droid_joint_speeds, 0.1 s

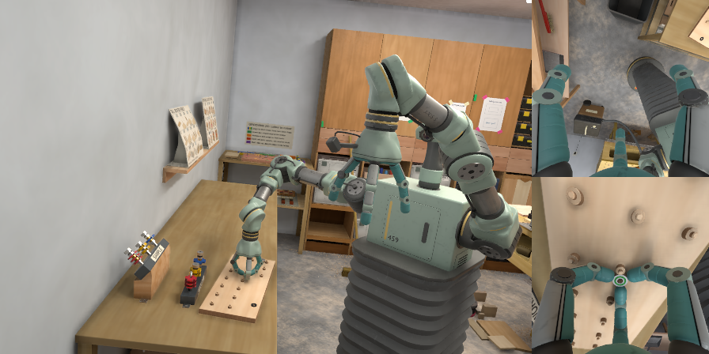R joints 39 96 -68 119 -122 73 74, 276 -500 16, 0 0 -100, -38 92 0, 21, tips 0 -18 132, 16 10 132, -16 10 132. L joints 132 0 -126 26 -103 151 -130, 562 113 503, 0 0 -100, 0 -100 0, 142, tips 0 82 147, 71 -41 147, -71 -41 147. Torso joints 412. Base. Camera 1254 513 711, -69 -69 -22, -72 69 10

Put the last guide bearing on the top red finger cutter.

[0.00, 0.00, 0.00, -0.01, 0.00, 0.00, -0.01, 0.89, 0.000, -0.026, 0.000, 0.024, 0.001, 0.001, -0.018, 0.002, 0.000, 0.00, -0.01, -0.01, -0.02, 0.00, 0.01, -0.01, 0.00, 0.000, 0.000, 0.000, 0.000, 0.000, 0.000, 0.000, 0.000, 0.000, 0.000, 0.000, 0.000, 0.00]
